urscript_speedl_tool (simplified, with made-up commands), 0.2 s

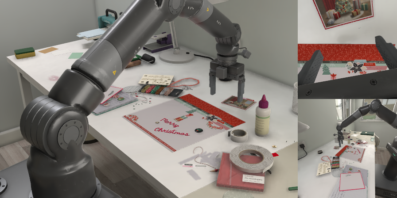R 239 645 1391, 0 100 0, 75 0 -66, 100. Camera 702, -2 42 91, 100 5 0

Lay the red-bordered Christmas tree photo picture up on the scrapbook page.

speedl(in_tool([0.196, -0.014, 0.025, 0.00, 0.00, 0.00]), a=5)
rq_move(0)
